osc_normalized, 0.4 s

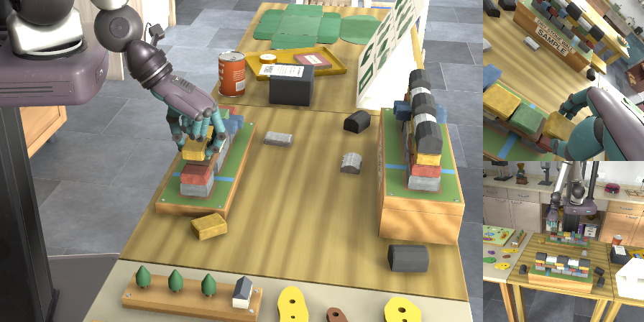R 331 -216 114, 1 0 -100, 96 -26 1, 32, tips 15 23 124, 24 69 125, 6 70 125, -10 42 56, -22 42 51. Base. Camera 332 -1174 627, 7 87 -49, 100 -8 0

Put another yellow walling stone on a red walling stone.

[-0.001, -0.002, -0.035, 0.000, 0.000, 0.000, 0.64, 0.000, 0.000, 0.000, 0.000, 0.000, 0.000, 0.000, 0.000, 0.000, 0.003, 0.015, -0.009, 0.000, 0.000, 0.000, 0.000, 0.000, 0.000]
